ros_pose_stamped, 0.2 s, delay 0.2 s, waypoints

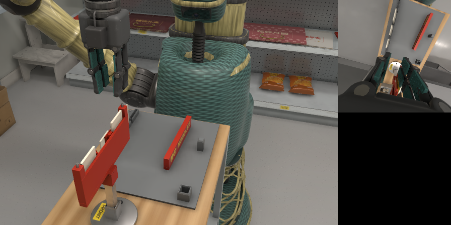R 564 -78 243, 1 -1 -100, 0 100 -1, 30. Camera 1124 212 588, -79 -23 -56, -28 96 0
pose: {position: {x: 0.5639, y: -0.0779, z: 0.2430}, orientation: {x: 0.000, y: 1.000, z: -0.003, w: 0.005}}
gripper: {position: 0.0300}

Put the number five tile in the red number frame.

pose: {position: {x: 0.5291, y: -0.0962, z: 0.2035}, orientation: {x: 0.001, y: 1.000, z: 0.003, w: -0.005}}
